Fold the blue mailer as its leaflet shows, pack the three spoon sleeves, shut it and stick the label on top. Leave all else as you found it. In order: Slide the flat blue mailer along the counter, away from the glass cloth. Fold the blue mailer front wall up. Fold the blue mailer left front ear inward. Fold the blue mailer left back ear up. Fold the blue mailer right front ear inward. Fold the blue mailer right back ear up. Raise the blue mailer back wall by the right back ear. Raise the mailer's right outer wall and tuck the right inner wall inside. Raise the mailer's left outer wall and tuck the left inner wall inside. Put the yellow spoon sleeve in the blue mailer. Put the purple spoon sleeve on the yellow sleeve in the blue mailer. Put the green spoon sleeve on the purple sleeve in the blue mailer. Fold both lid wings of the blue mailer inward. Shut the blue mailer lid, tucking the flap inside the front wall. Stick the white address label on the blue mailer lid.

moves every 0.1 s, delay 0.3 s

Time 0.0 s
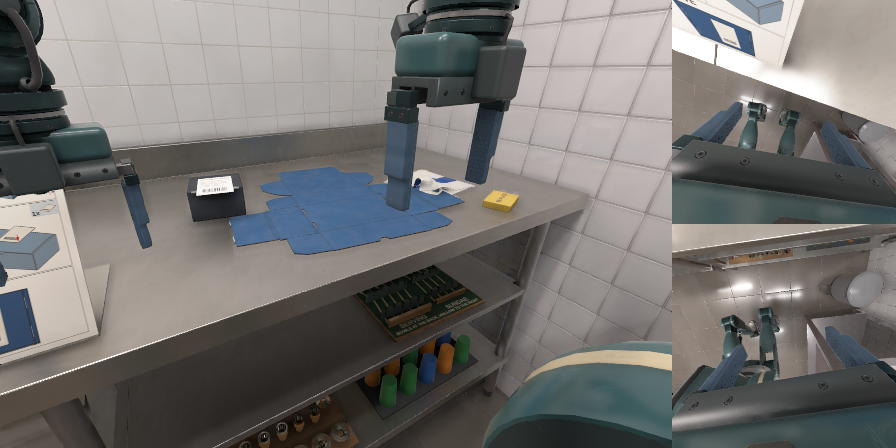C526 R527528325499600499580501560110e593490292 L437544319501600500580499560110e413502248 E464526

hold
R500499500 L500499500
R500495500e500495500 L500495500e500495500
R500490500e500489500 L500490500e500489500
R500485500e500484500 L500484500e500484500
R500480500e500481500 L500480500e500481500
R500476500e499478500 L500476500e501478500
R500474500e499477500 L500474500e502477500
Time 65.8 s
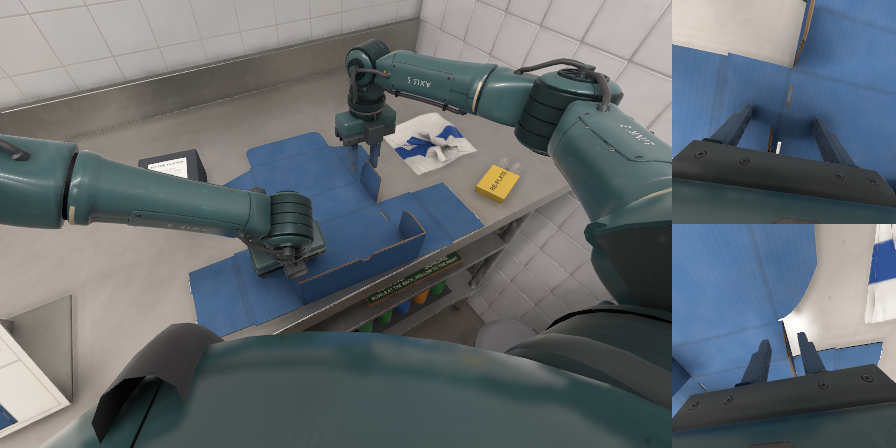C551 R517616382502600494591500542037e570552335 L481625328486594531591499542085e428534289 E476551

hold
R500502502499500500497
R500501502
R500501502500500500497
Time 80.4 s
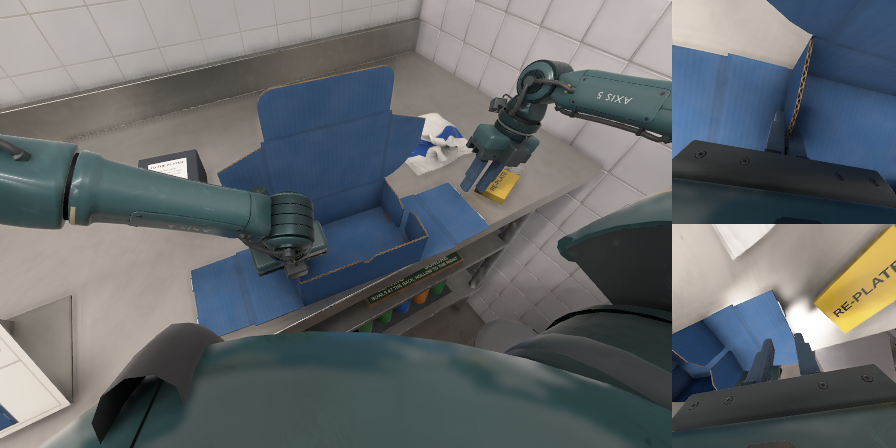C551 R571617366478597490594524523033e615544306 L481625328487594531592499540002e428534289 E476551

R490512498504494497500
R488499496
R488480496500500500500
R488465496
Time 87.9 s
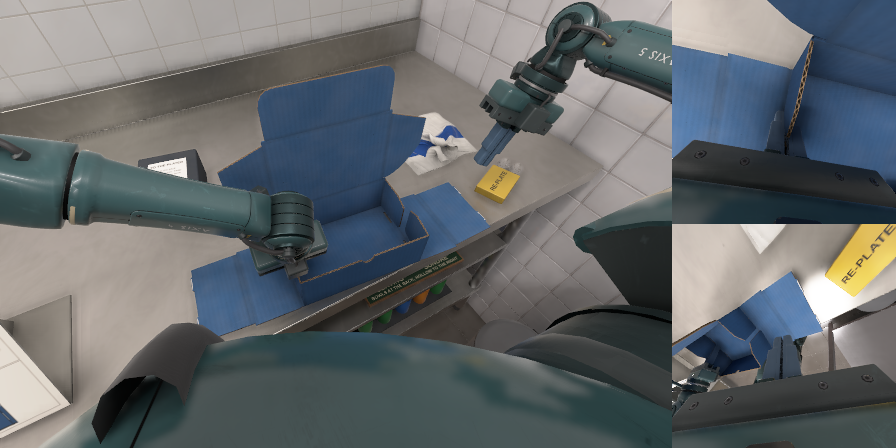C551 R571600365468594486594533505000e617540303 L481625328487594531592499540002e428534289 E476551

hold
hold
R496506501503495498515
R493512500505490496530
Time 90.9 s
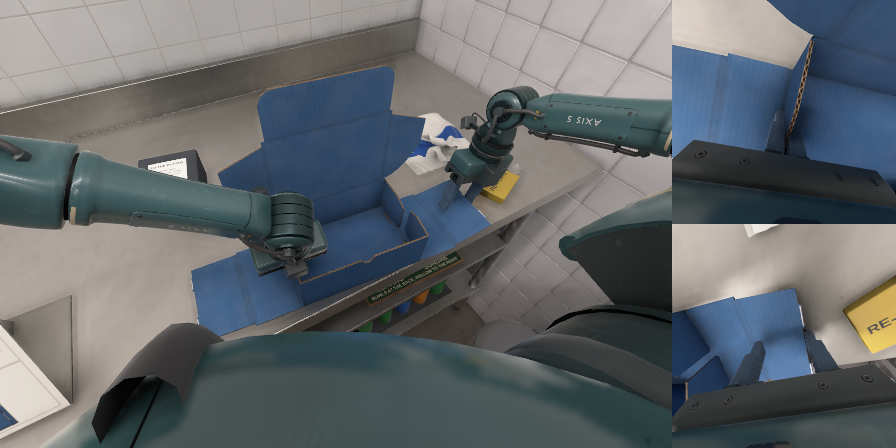C551 R564623363485599494591516539055e613545308 L481625328487594531592499540002e428534289 E476551

R486473495499500502500
R485475495
R490485497
R495495499
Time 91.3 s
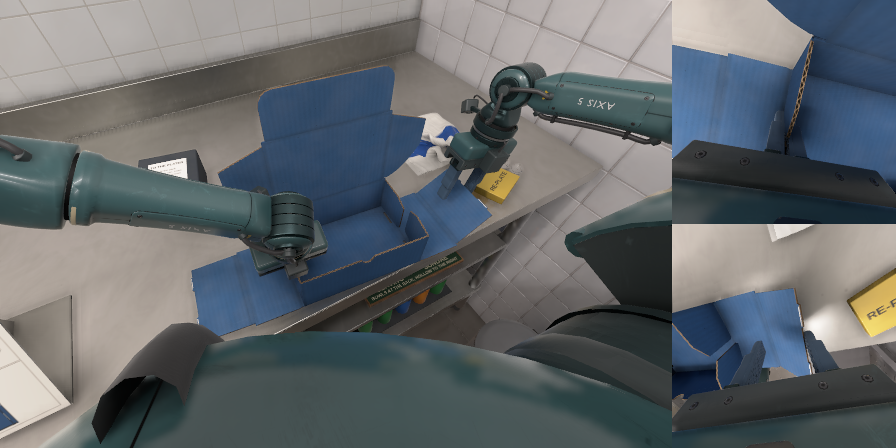C551 R561614362483598493590518539055e614543307 L481625328487594531592499539002e428534289 E476551

hold
hold
R490487497499500502497
R480474492498500503500
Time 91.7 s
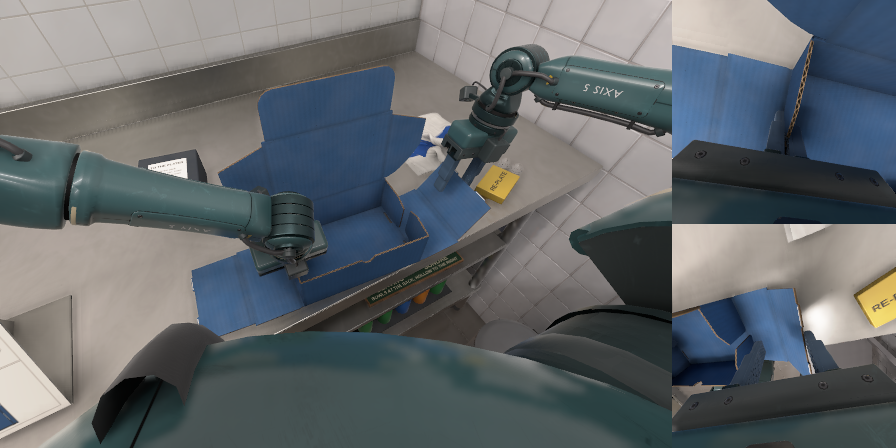C551 R557608360482598493590519539055e615542307 L481625328487594531592499539002e428534289 E476551

R470468488498500504500
R466470486498500504500 L499509500
R461474485498500505500
R457479483498500505500
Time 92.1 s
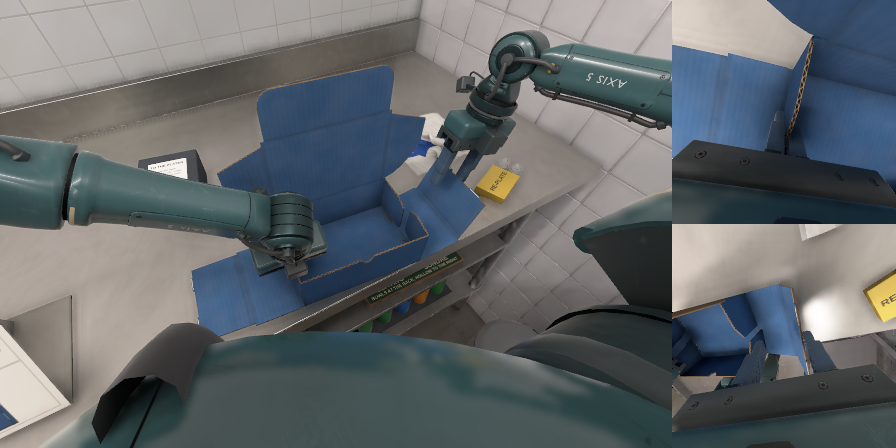C551 R550599357479597491589523538052e614541308 L482625328488594532592498539002e428534289 E476551

R454486482498500504497e485500517
R457490483498500504493
R482482494498500504500
R511473506498501503496
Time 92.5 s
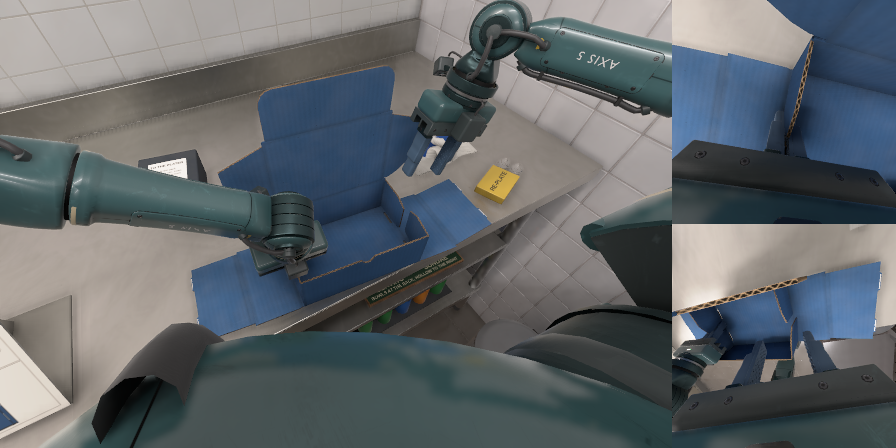C551 R533590350473596489588530537049e610542313 L482625328487594531592499539002e428534289 E476551

R530481512497506501500
R534498512496510500497
R536508512495513499500
R535509512495514498497
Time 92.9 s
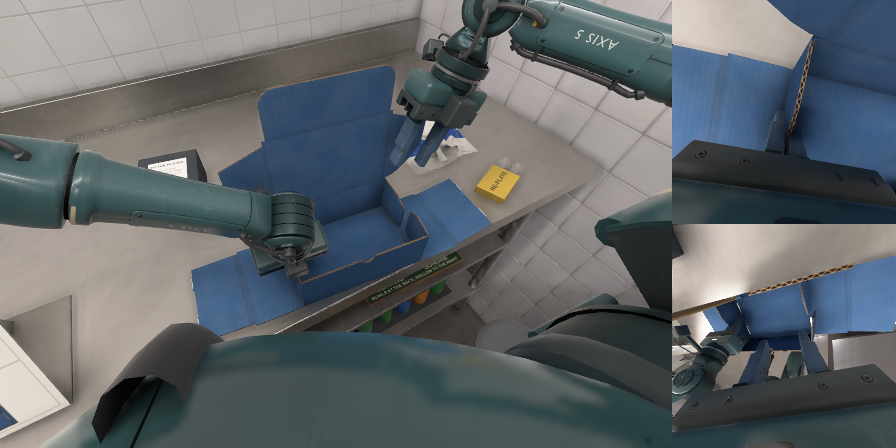C551 R531582349469594487587534536041e609540314 L482625328487594531592499540002e429534289 E476551

R535509512495515498500
R536510513495514498487
R538513516497508498500
R540519519499503499484
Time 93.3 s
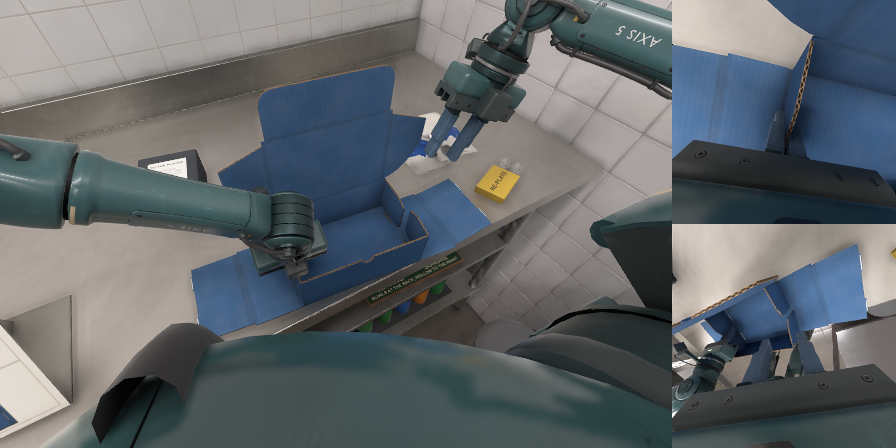C551 R548585354468594487593534513035e616539306 L482625328487594531592499539002e428534289 E476551

R540527520
R537533520500500500487
R531539517
R524540514
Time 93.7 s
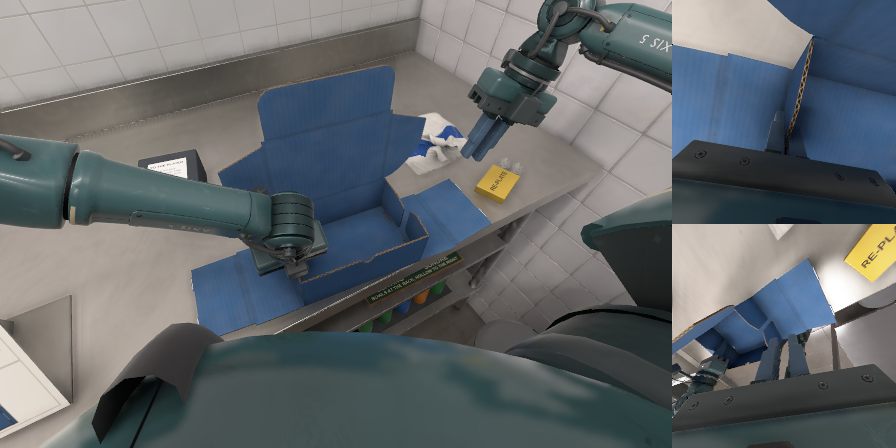C551 R564592361468594487594533505010e618539302 L482625328487594531592499539002e428534289 E476551

R515527508
R506510504
hold
R499501501
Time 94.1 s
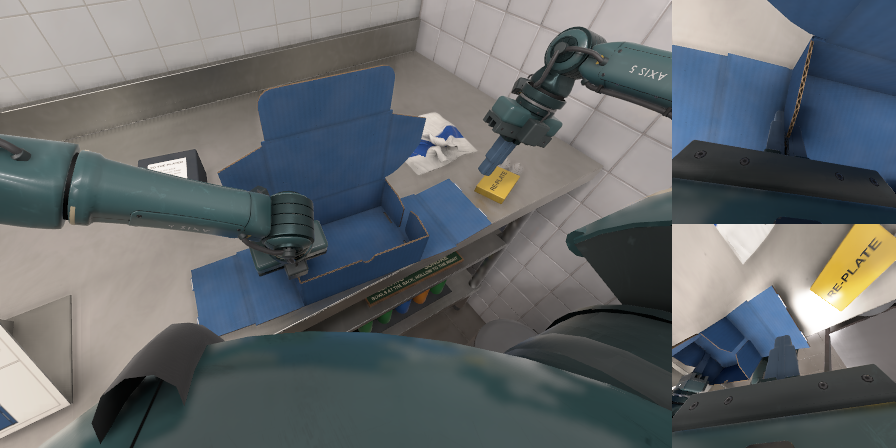C551 R574606366468594486594533505000e617541304 L481625328487594531592499539002e428534289 E476551

hold
hold
R488499494503498498510
R476497487505495495527
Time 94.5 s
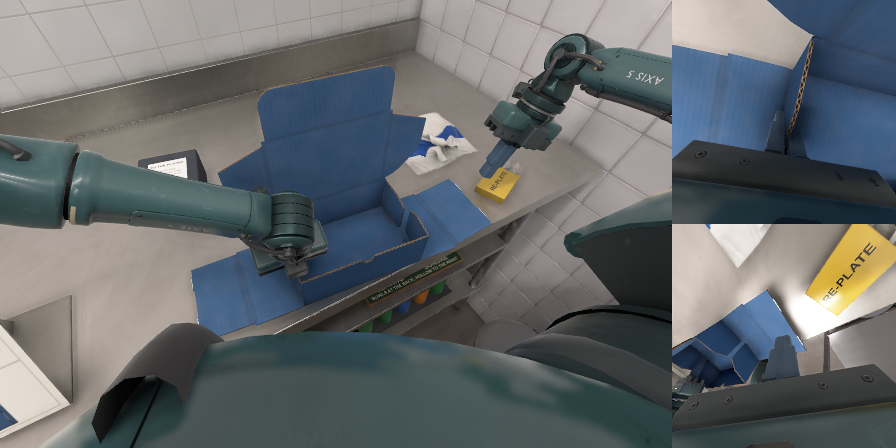C551 R575607367469594487594532506000e617541304 L482625328487594531592499539002e428534289 E476551

R465496480508492493500
R459497478509491492534
R456498476510491492500
R455498476510491491532
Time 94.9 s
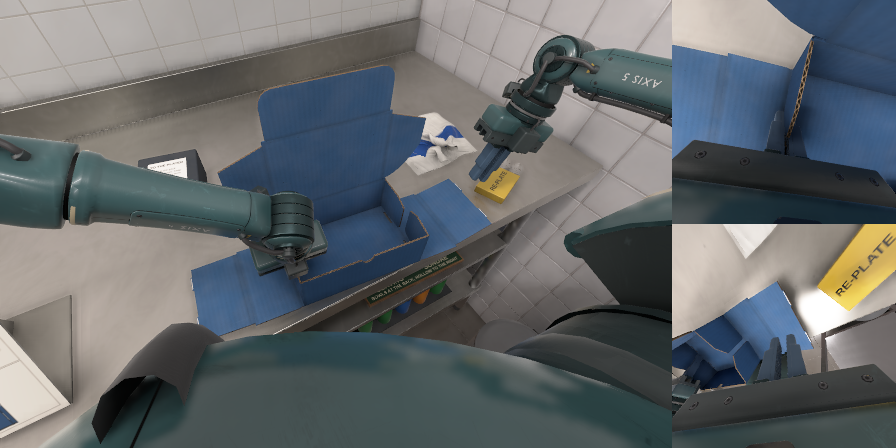C551 R568606363473596490595528511014e618541303 L481625328487594531592499539002e428534289 E476551

R455498476510490491500e491502515
R456500476510490492525
R460509479509492493500
R468520483507494494500
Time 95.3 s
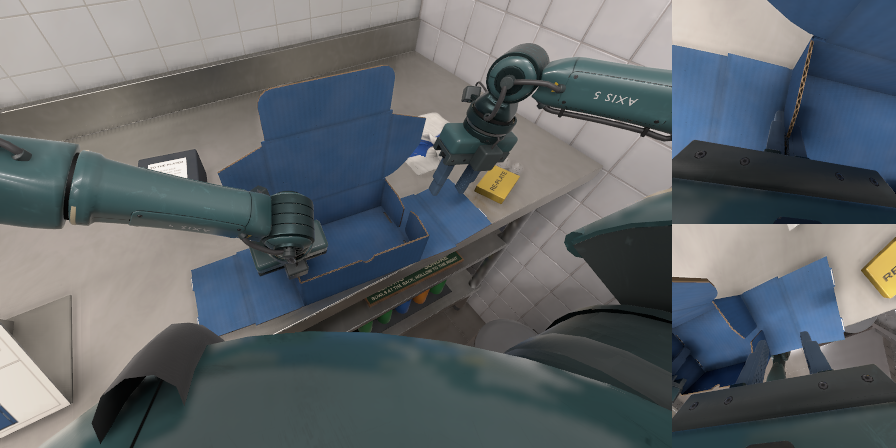C551 R550604352486599502595513527050e617541304 L481625328487594531592499539002e428534289 E476551

R481529491
R490531496501498499500
R488522496
R478509492
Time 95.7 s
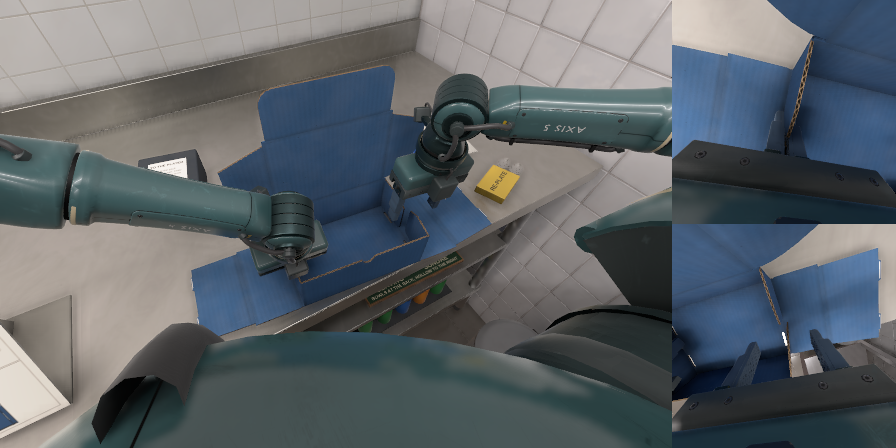C551 R535609343495599513592500539070e610544312 L482625328487594531592499540002e429534289 E476551

R467501488
R463500485
R474500490
R493500498
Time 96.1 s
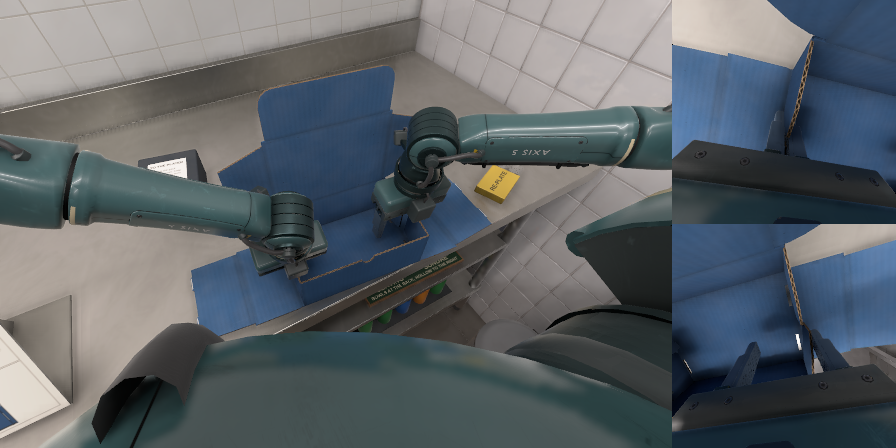C551 R526616340495599513592500539070e602550319 L481625328487594531592499540002e428534289 E476551

R518498509
R533493515
R530482513
R518472508
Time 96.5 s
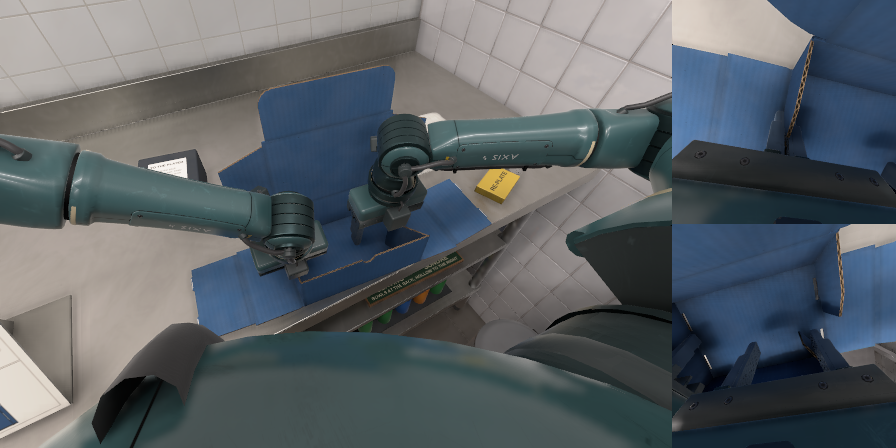C551 R520616337495599513592500540070e597552322 L482625328487594531592499540002e429534289 E476551

R521470509
R533475514
R544486519
R548497522499500500493
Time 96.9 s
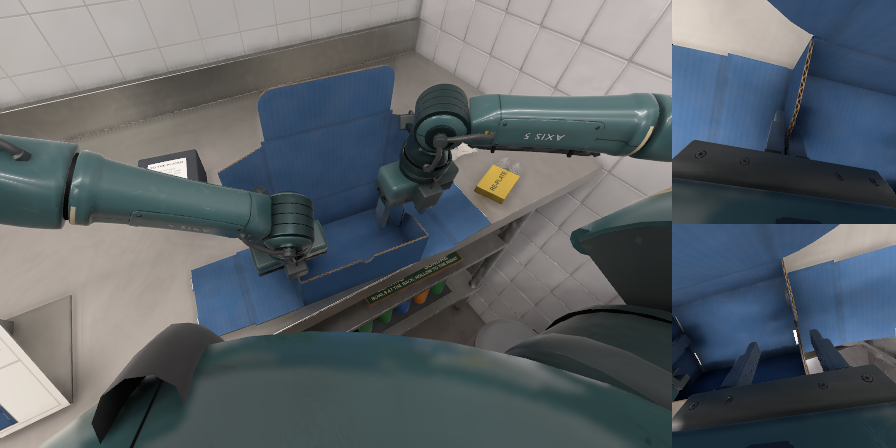C551 R531607342494599513592500540070e606547316 L482625328487594531592499540002e428534289 E476551

R547508526496500500500
R543516528494500501489
R538522529492500501500
R534524528492500501494
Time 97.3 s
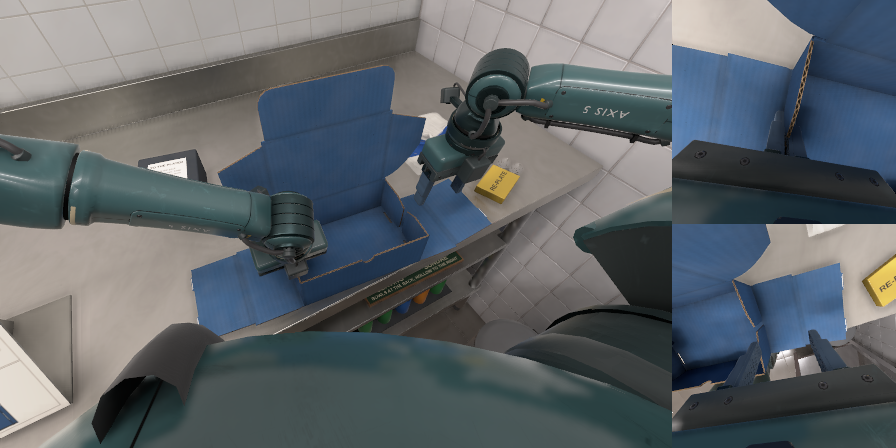C551 R551603351494599511592501540063e617540304 L481625328487594531592499540002e428534289 E476551

R527523525492499501500
R521518520494499501500
R512510512496500501500
hold
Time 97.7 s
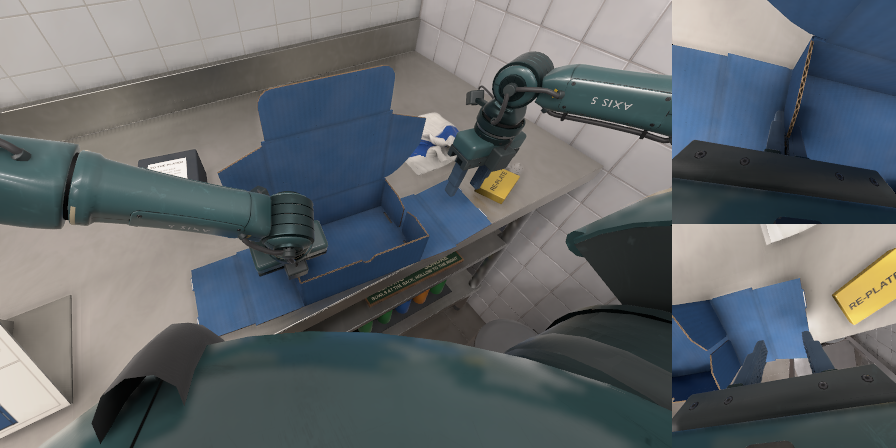C551 R566612362492600500592507539050e616542305 L481625328487594531592499540002e428534289 E476551

R500501501
hold
R500501501
hold
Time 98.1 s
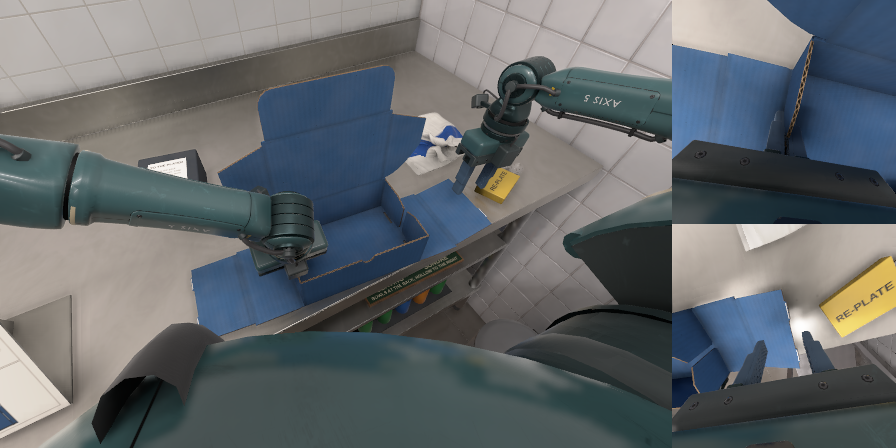C551 R569615365491600496592509539050e615543306 L481625328487594531592499540002e428534289 E476551

R498506500500500501503
R495517499498500504500
R493524498497500505505
R494523498498500505500
R493516498499500504500e497502504
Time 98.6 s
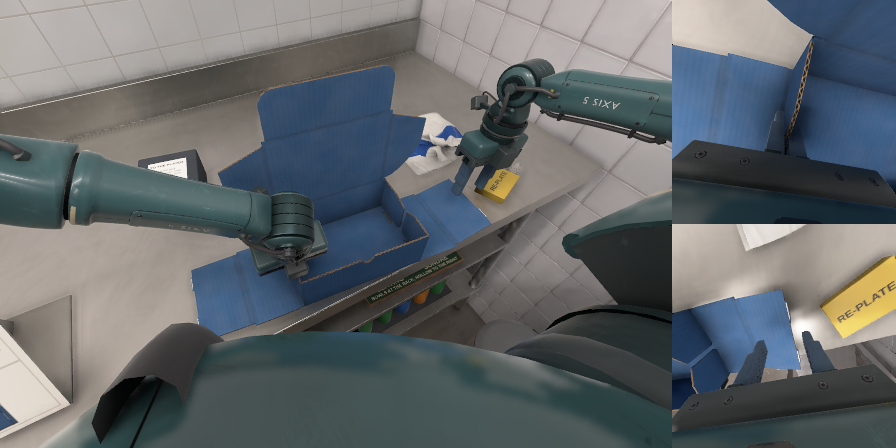C551 R568617365489599496591512539050e615544307 L482625328487594531592499540002e428534289 E476551

R491509497e498499503
R491503498
R495501499
hold
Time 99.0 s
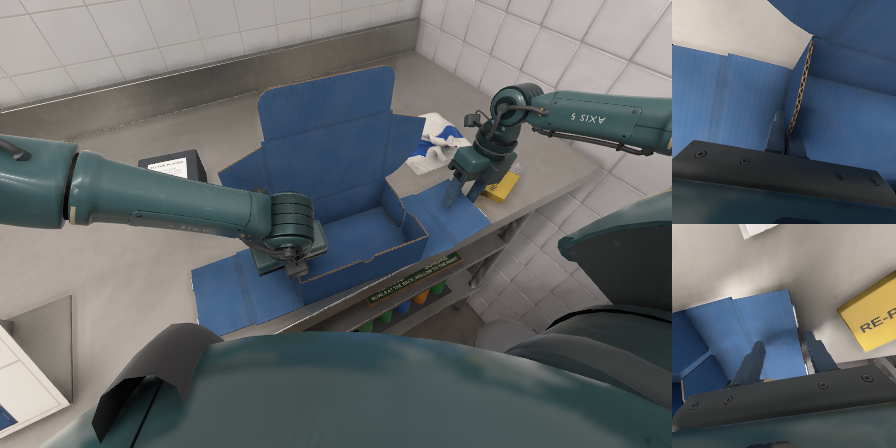C551 R565624364484598493591517539055e613545308 L481625328487594531592499540002e428534289 E476551

hold
R496496499
R495490499
R493485498
R491482497
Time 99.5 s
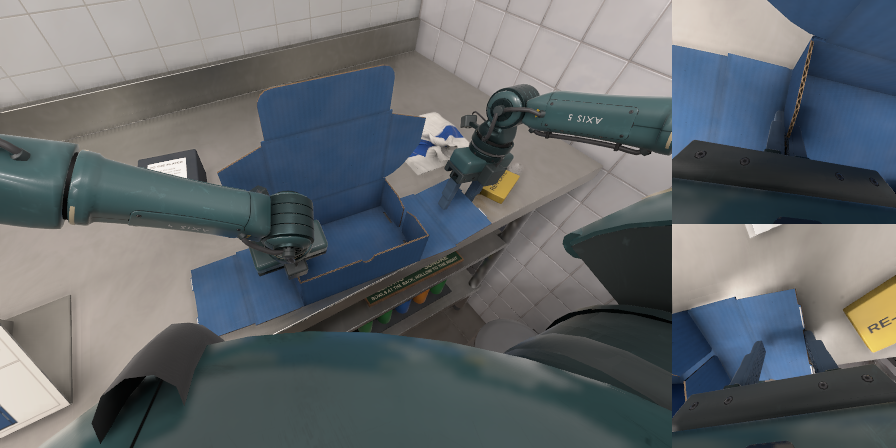C551 R564624363485599494591517539055e613545308 L481625328487594531592499540002e428534289 E476551

R490480496
R489478496
R488478496499500501500
R486477495499500502495
